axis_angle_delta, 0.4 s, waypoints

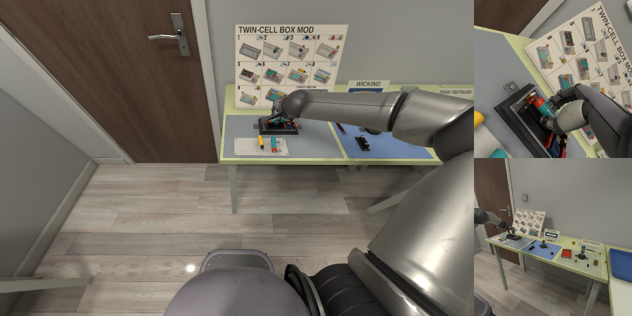R 602 -146 40, 16 -6 -98, 98 8 16, 13, tips 12 26 104, 20 53 105, 5 52 105, -9 36 47. Base. Camera 123 -1 456, 58 1 -82, 1 -100 0

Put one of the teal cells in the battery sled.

position: 0.0 0.3 -0.5; rotation: 0.98 0.05 0.20 2.2; gripper: 0.1; thumb: 0.1 1.3 -0.4; index: -0.1 -0.7 -0.2; middle: 0.0 -0.7 -0.3; ring: 0.0 0.0 0.0
base: 0.0 0.0 0.0
